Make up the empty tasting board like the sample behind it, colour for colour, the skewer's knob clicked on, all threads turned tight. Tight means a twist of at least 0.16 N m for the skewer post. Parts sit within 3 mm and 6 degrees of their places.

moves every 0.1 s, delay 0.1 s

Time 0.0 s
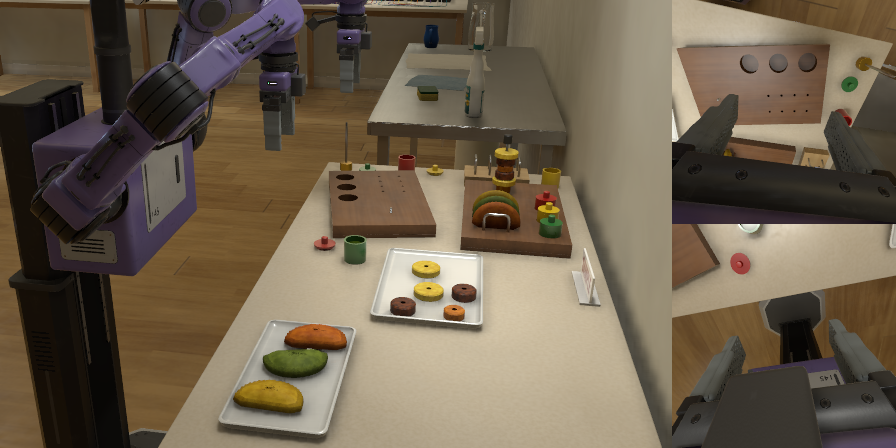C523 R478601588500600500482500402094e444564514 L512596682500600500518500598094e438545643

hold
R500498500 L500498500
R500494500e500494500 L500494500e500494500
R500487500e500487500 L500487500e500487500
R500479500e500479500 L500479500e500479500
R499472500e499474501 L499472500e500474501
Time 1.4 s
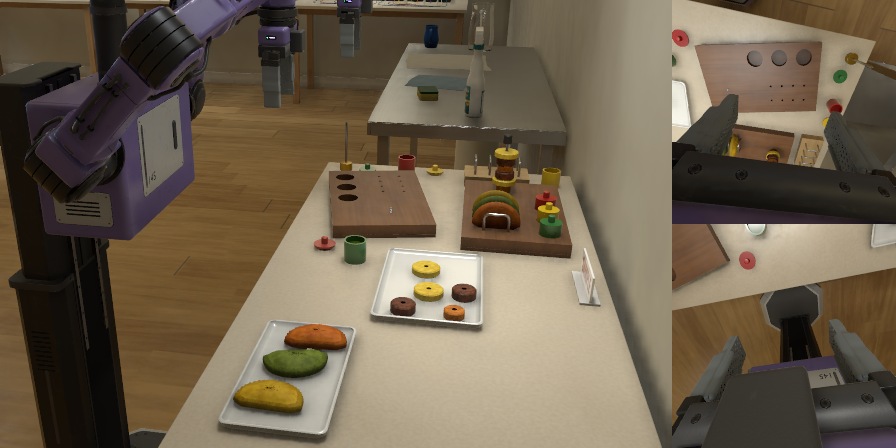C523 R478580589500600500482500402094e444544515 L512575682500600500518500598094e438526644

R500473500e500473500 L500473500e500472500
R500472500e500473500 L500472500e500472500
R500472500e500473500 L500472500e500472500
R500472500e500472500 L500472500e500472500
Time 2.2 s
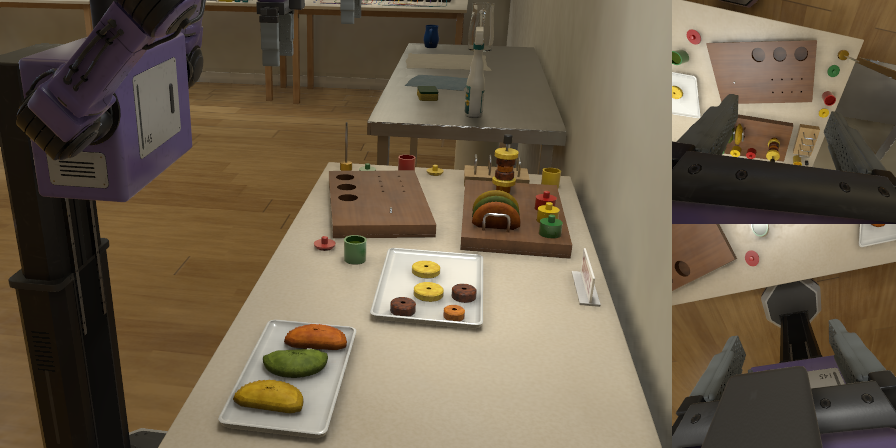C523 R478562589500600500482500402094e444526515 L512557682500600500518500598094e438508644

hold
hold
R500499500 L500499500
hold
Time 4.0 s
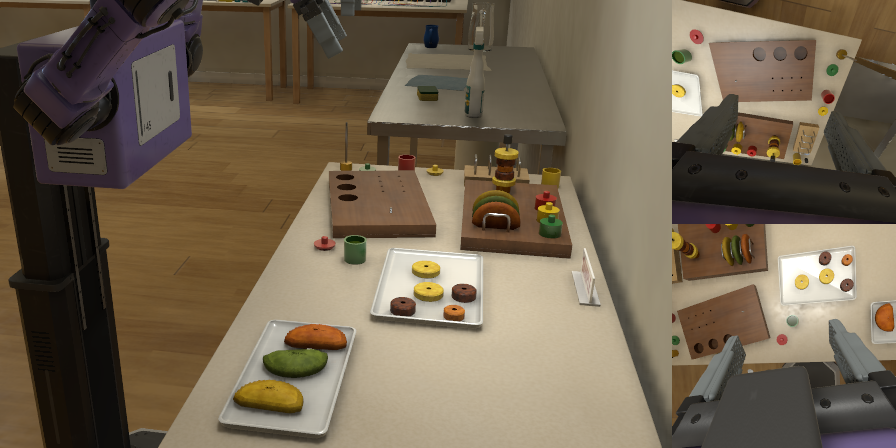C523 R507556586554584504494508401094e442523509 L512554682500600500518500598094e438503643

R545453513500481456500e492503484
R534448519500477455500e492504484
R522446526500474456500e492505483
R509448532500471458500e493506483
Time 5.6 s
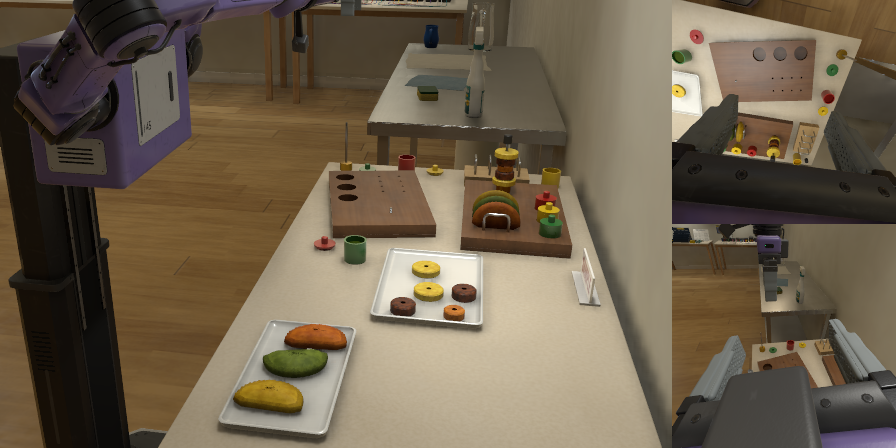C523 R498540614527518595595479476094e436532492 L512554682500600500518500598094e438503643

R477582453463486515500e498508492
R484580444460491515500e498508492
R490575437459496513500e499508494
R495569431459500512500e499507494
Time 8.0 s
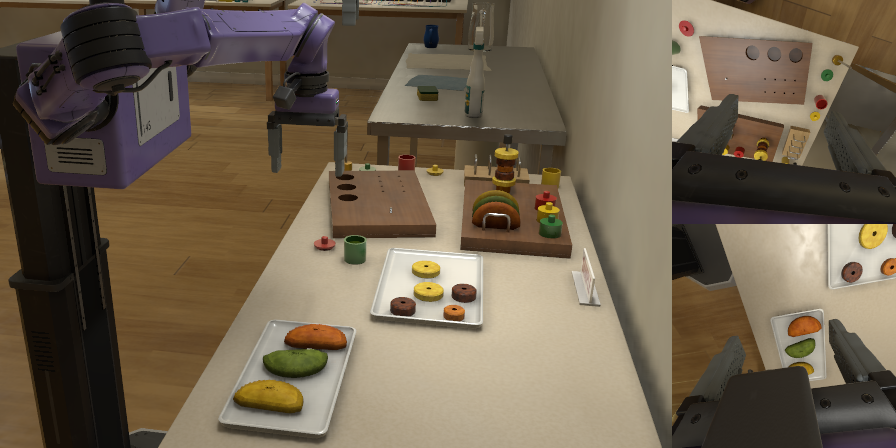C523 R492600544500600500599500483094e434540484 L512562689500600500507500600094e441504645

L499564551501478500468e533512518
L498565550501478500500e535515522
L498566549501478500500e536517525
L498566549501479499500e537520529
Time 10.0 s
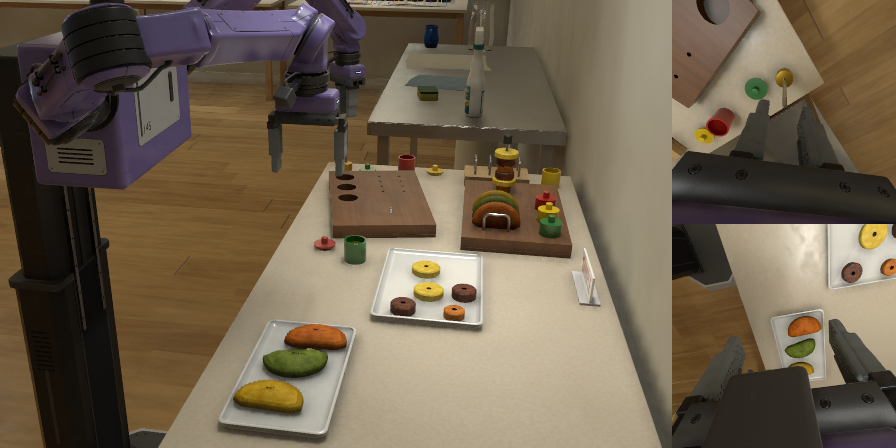C523 R492600544500600500599500483094e434540484 L511626734500600500443500582032e473526673

L500534501
L500538501
L500538501
L500537500
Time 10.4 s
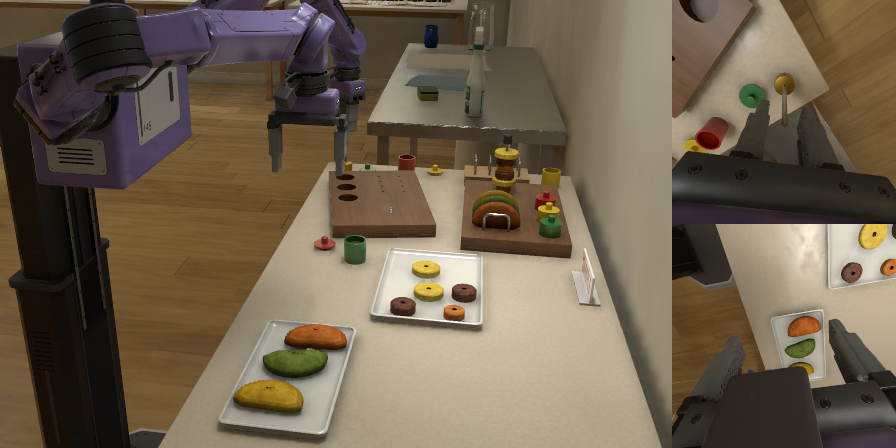C523 R493600544500600500599500483094e434540484 L511637734500600500443500582032e475531676

L500529500e510518505
L500522500e507513503
L500512500
hold
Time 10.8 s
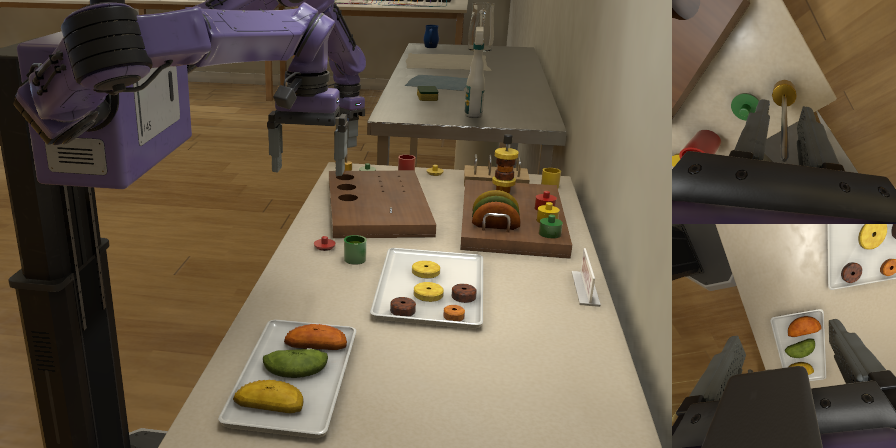C523 R493600544500600500599500483094e434540484 L512646734500600500443500582032e478536679

hold
L499500500500500500468
hold
hold
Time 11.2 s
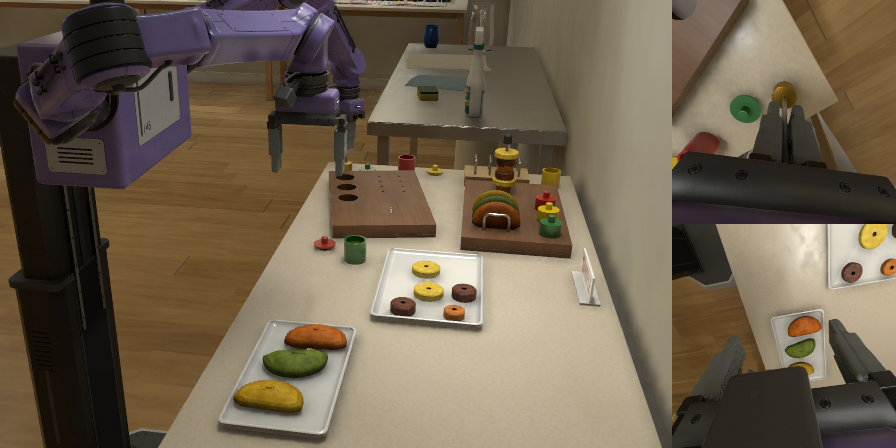C523 R492600544500600500599500483094e434540484 L511647734500600500443500582005e479537679

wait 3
L500494500
L501488498
L507478491500499500500
L514472480
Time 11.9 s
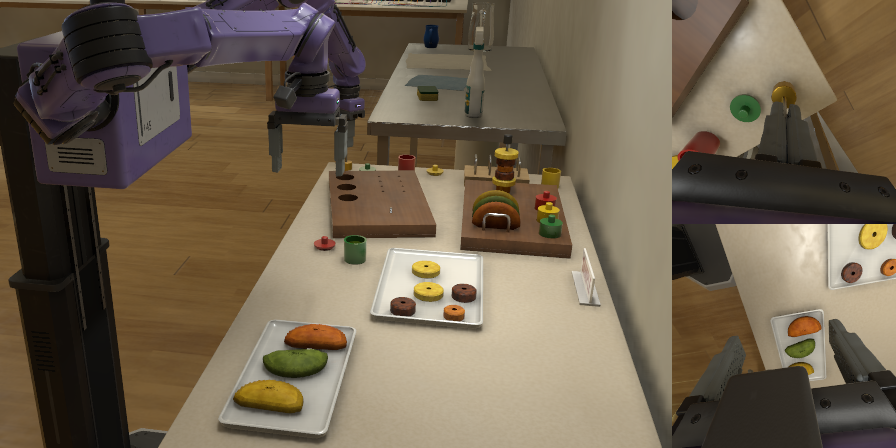C523 R493600544500600500599500483094e434540484 L511646734500600500443500582006e478536679

L525470463501498500500
L533473448500497500500
L537478436500496500500
L537482430500495500500e501495451
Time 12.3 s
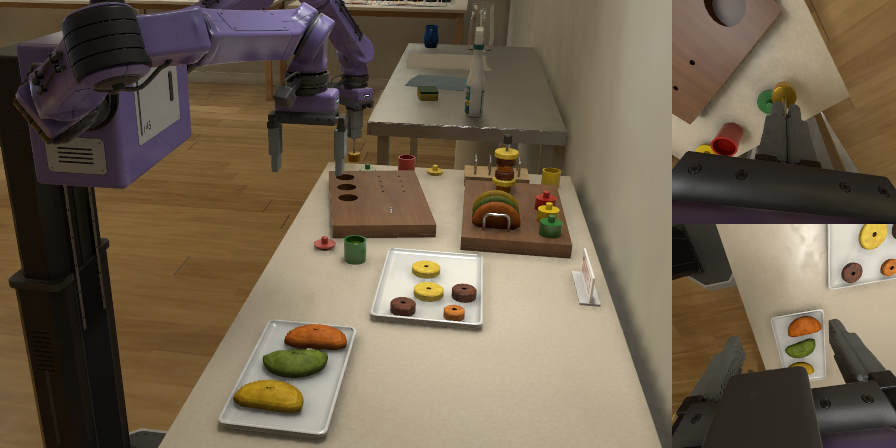C523 R492600544500600500599500483094e434540484 L518637725500600500441500581006e478532670

L534486427500495500500e499497450
L530489424500495500500e497499451
L525492422499495500500e494499453
L521493421499495500500e492500454
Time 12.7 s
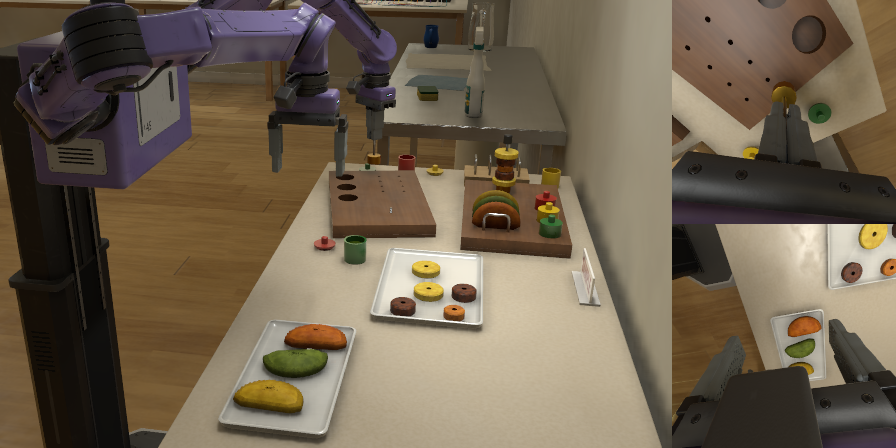C523 R493600544500600500599500483094e434540484 L529632701500600501437500577006e477530654

L517496420499495500500
L513498419500496500500e488497464
L508502418500496500500e486492476
L504503418500495500500e486488487
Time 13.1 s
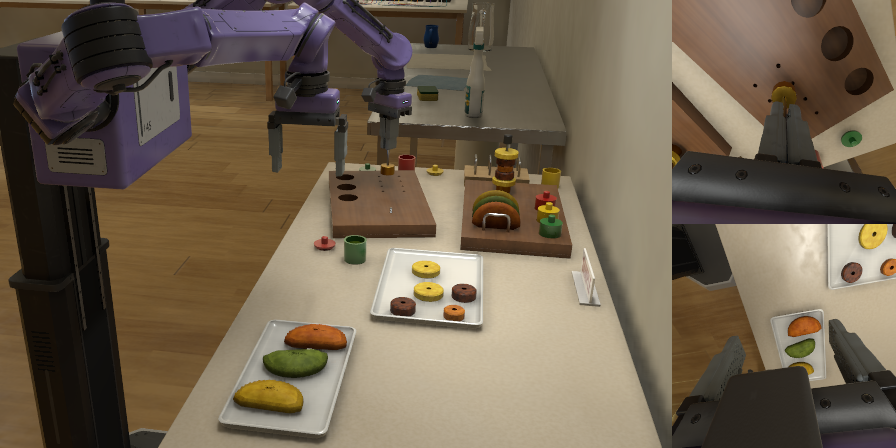C523 R493600544500600500599500483094e434540484 L536631675500600500433500574006e475530640

L499506420499495500500e488488494
L496506424499496499500e491490497
L495507437499497499500e494493499
L495505453e496496500
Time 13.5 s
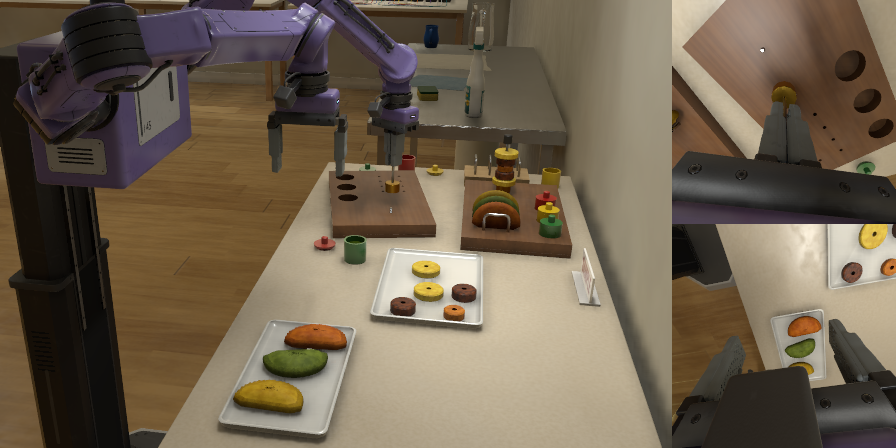C523 R493600544500600500599500483094e434540484 L536633649500600501429499570006e470527636

L496503473499498500500e499498501
L498501488e500499501
Le500500501
hold
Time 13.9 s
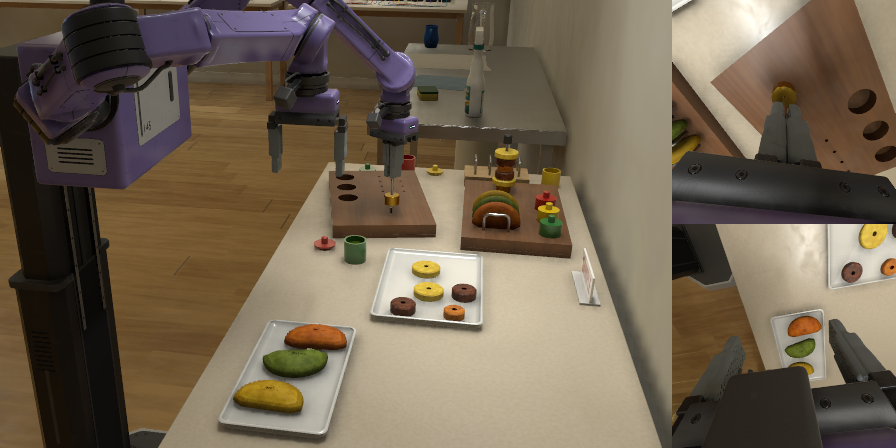C523 R493600544500600500599500483094e434540484 L535634637500600500427500569006e469526636

hold
hold
L500500500
L500502500
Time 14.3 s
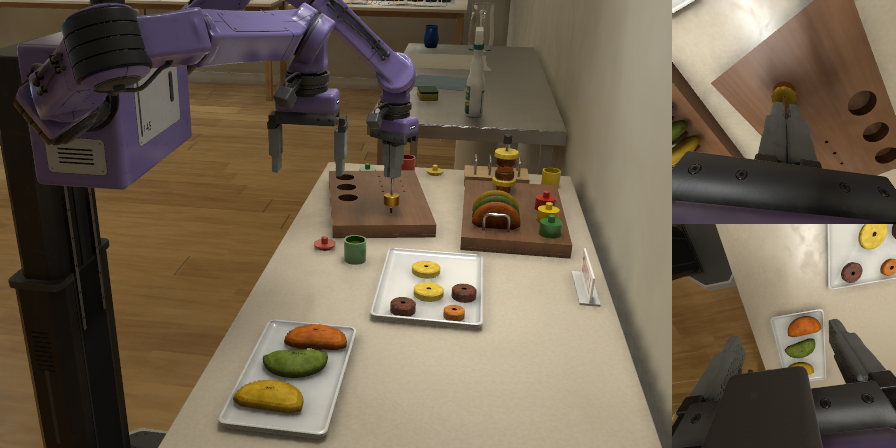C523 R493600544500600500599500483094e434540484 L535634637500600500427500568006e469526636

L500504500
L499505500
L499506500
L499506500
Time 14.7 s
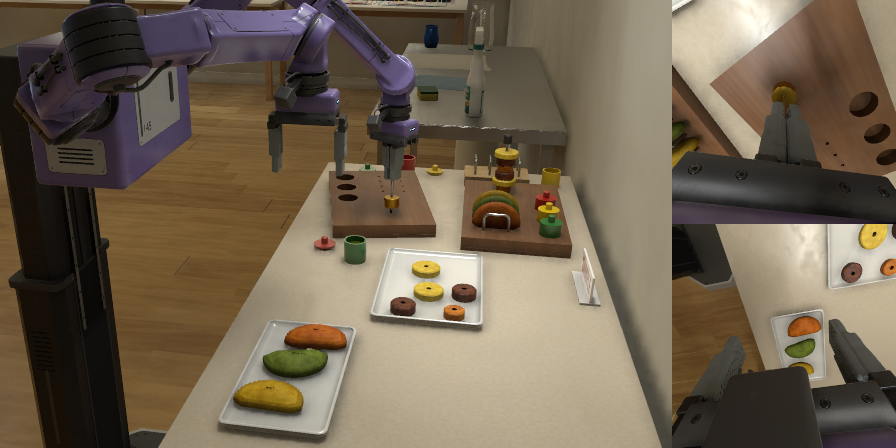C523 R493600544500600500599500483094e434540484 L535636637500600500427500568006e470527636

L500506500
L500505500
L500505500
L500505500
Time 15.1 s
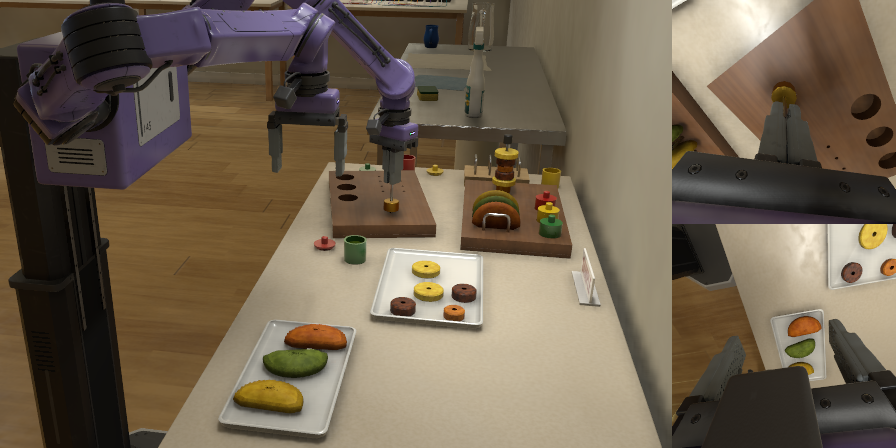C523 R493600544500600500599500483094e434540484 L535637637500600500427500568006e471528636

L499505500
hold
hold
hold
L500502500500523500500
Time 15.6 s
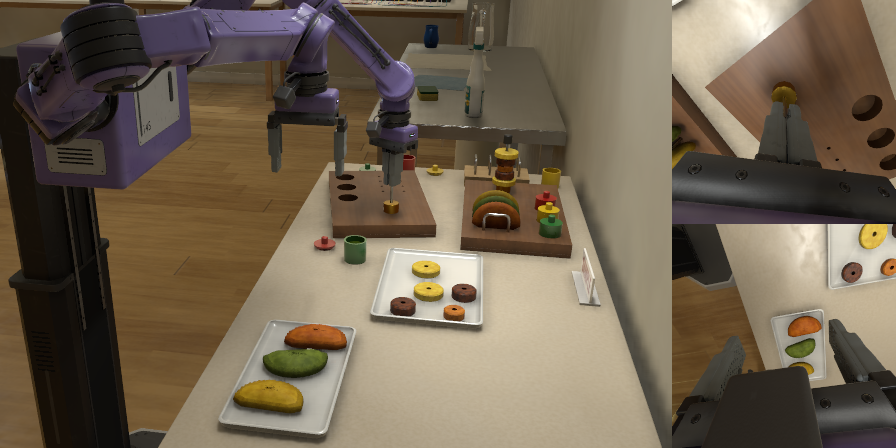C523 R492600544500600500599500483094e434540484 L535639637500600500427500568006e471528636

L500502500500546500500
L500502500500564500500
L500502499500571500500
L500502499500573500500
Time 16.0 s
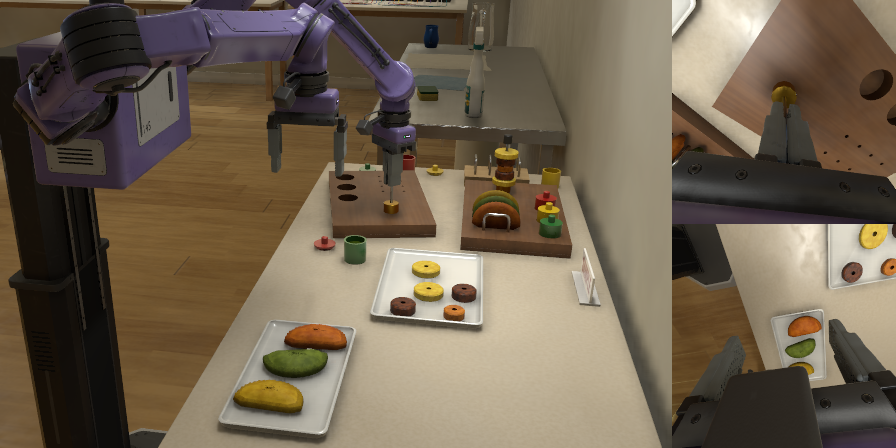C523 R492600544500600500599500483094e434540484 L535639637500600500449500586006e472528639

L500502499500573500500
L500502499500573500500
L499502499500573500500
L499502499500574500500
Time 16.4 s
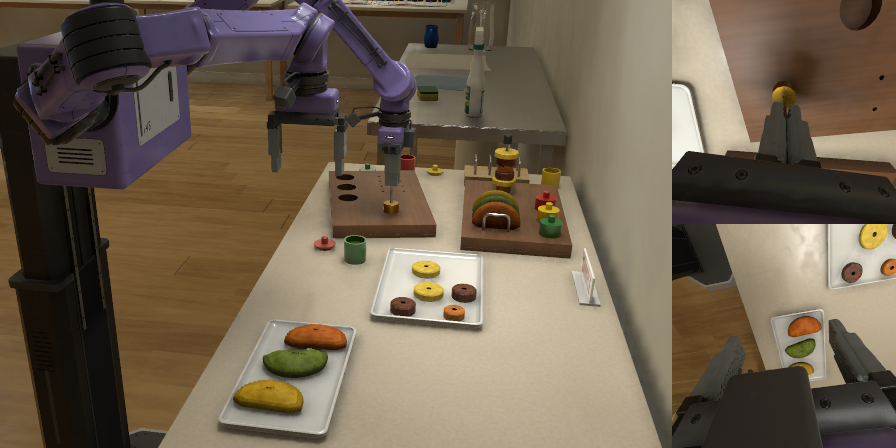C523 R492600544500600500599500483094e434540484 L535639637500600500535500594006e474527649

L499502499501574500500
L500502499501574500500
L500502499501574500500
L500502499501574500500
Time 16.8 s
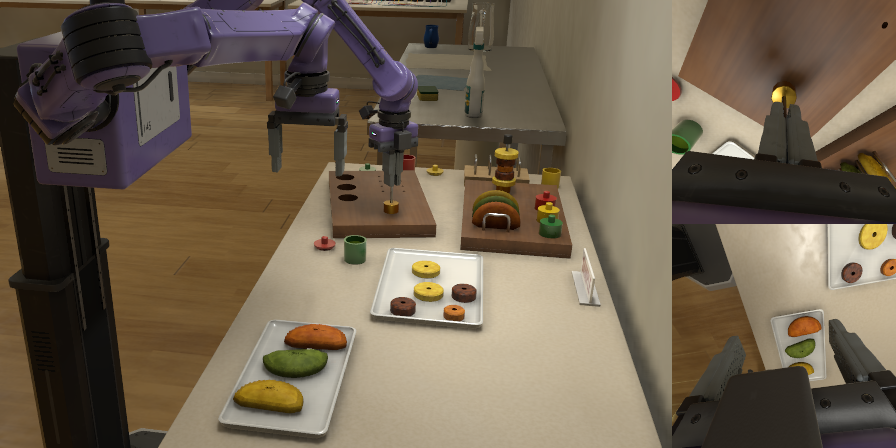C523 R492600544500600500599500483094e434540484 L535639637500600500592500538006e476528659

L500502499501574500500
L500502499500573500500
L500502499500573500500
L500502499500573500500
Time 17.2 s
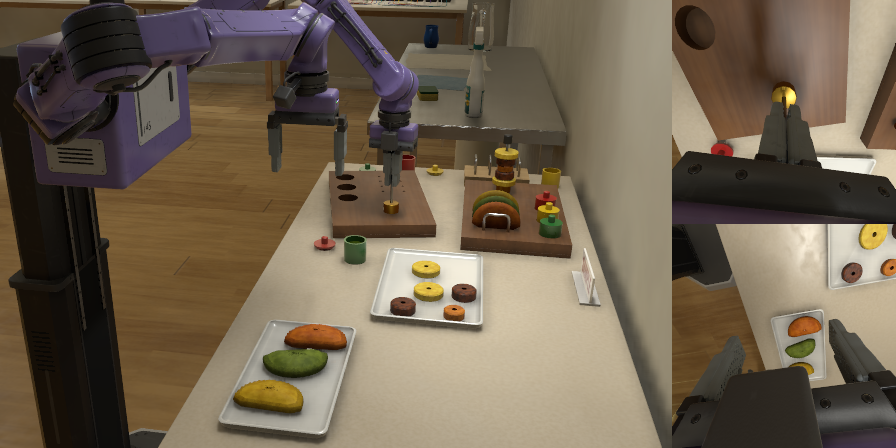C523 R492600544500600500599500483094e434540484 L535639637500600500595500468006e477531668

L500502499500574500500
L500502499500574500500
L500502499500574500500
L500502499500574500500
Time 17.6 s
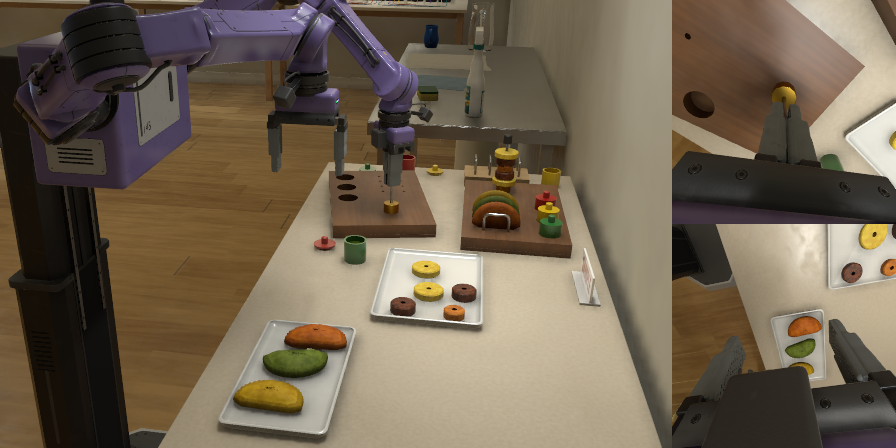C523 R492600544500600500599500483094e434540484 L535639637500600500533500406006e478536677

L500502499500574500500
L500502499500573500500
L500502499500569500500
L500502499500551500500
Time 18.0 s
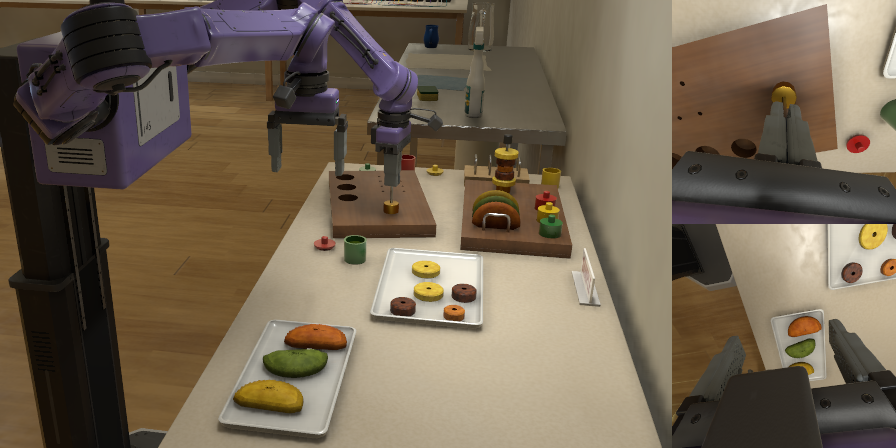C523 R492600544500600500599500483094e434540484 L535639638500600500463500407006e479542685

hold
L500502499500512500500
hold
hold
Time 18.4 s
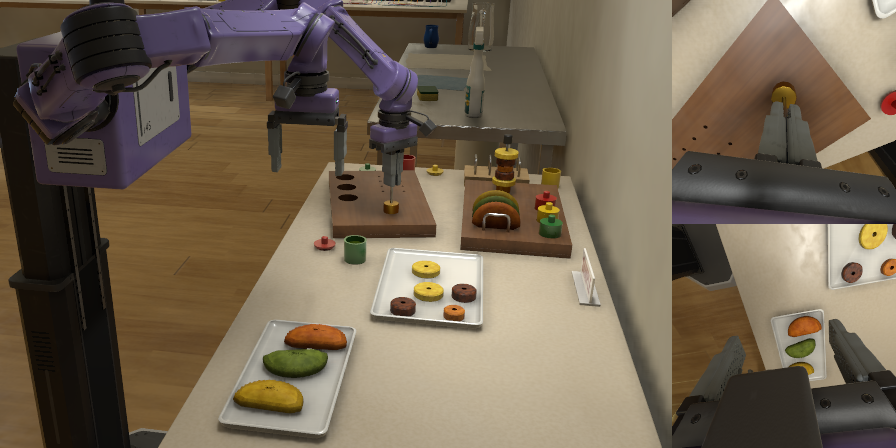C523 R492600544500600500599500483094e434540484 L535639638500600500421500439006e479545687

hold
L500500500500500500500
hold
hold
hold
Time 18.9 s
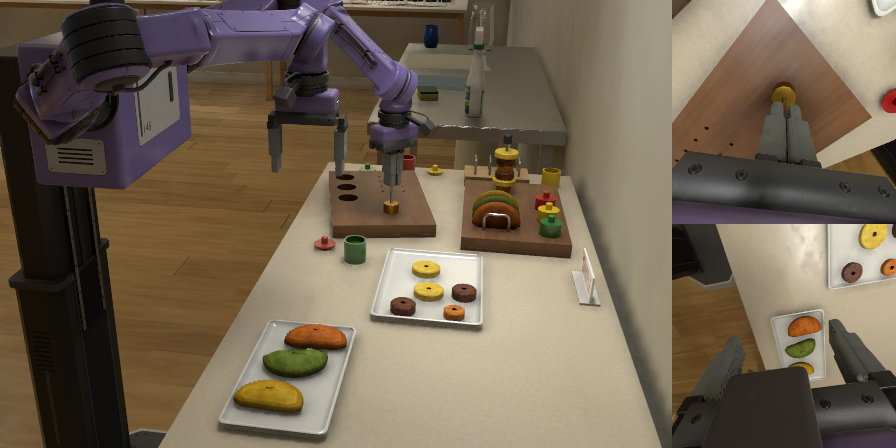C523 R492600544500600500599500483094e434540484 L535639638500600500420500440006e479545688

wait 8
L500500500500500500510
L500500500500500500508
L500500500500498500500
L500501500500480500500
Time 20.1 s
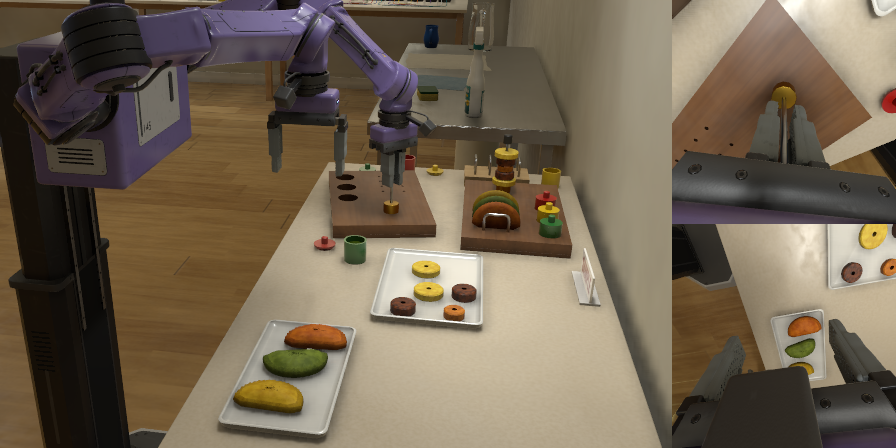C523 R493600544500600500599500483094e434540484 L535639638500600500420500440014e479545688

L500502499500458500500
L500502499500439500500
L500501499500431500500
L500500500500428500500
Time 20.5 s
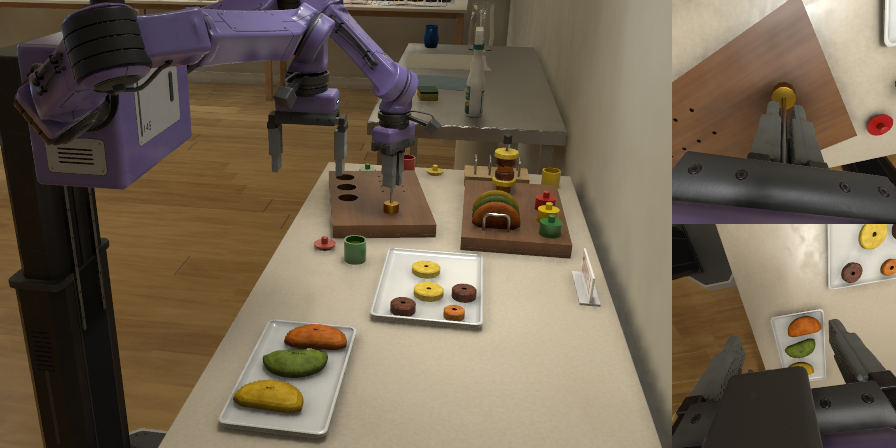C523 R493600544500600500599500483094e434540484 L535639637500600500446500416014e479543685

L500499500500428500500
L499500501500427500500
L500499500500427500500e497483476
L500500500500427500500
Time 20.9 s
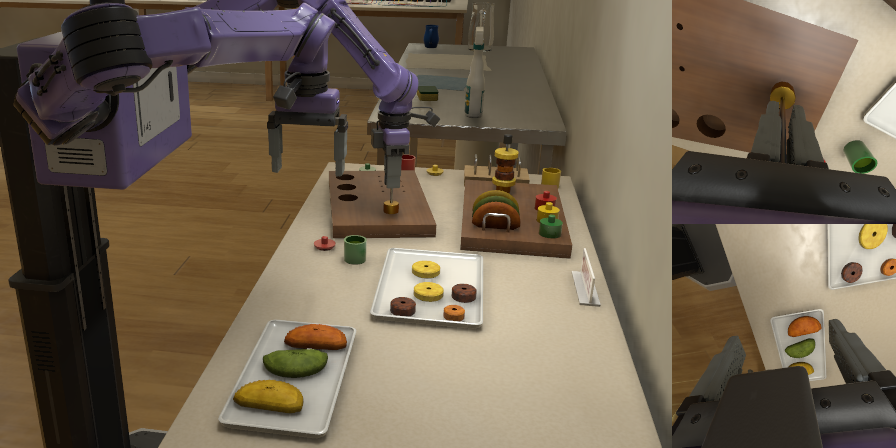C523 R493600544500600500599500483094e434540484 L535639637500600500513500401014e479536677

L500500500500428500500
L500500501500428500500
L500500501500428500500
L500499501500427500500
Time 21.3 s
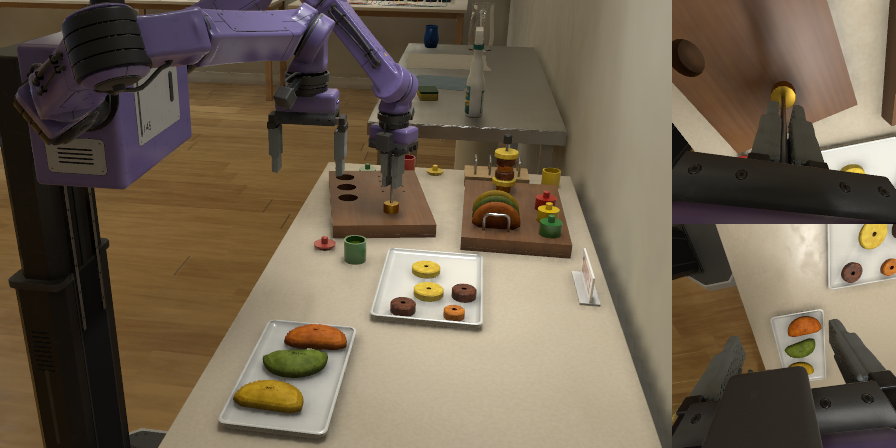C523 R493600544500600500599500483094e434540484 L535640637500600500587500450014e478531669

L500499500500427500500
L500500500500427500500
L500500500500428500500
L500500500500428500500
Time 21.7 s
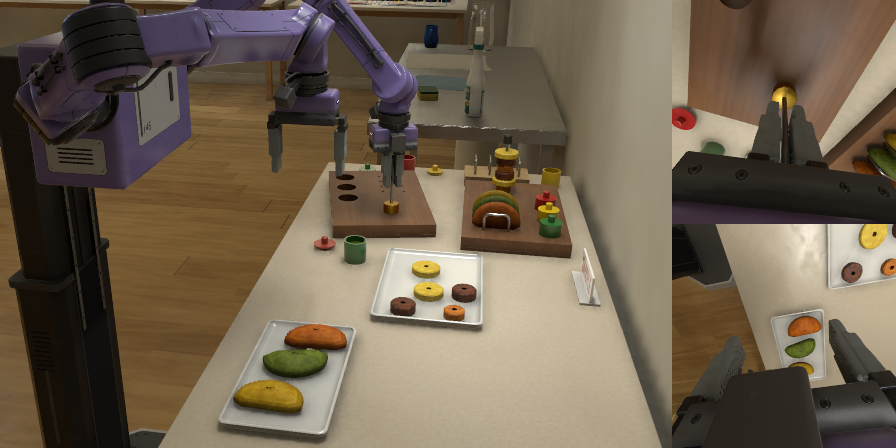C523 R493600544500600500599500483094e434540484 L535639637500600500596500529014e476528659

L500500500500428500500
L500500500500427500500
L500500500500427500500
L500500500500427500500
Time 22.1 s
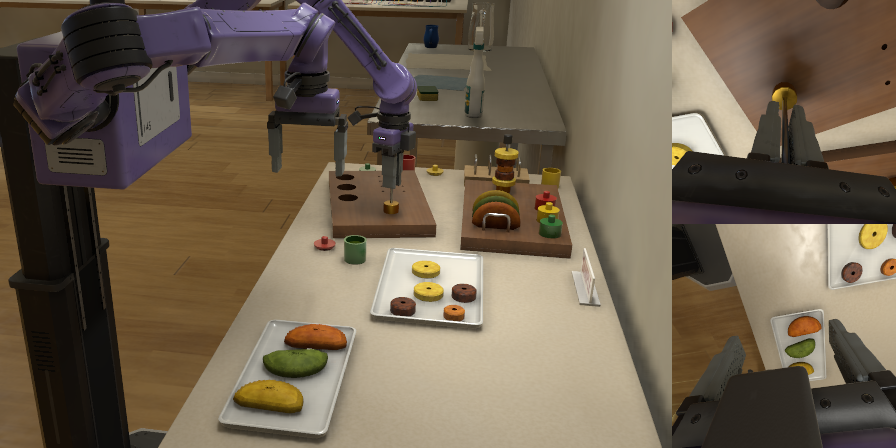C523 R493600544500600500599500483094e434540484 L535640637500600500545500589014e474527649

L500500500500428500500
L500500500500428500500
L500499501500430499500
L500499501500448499500
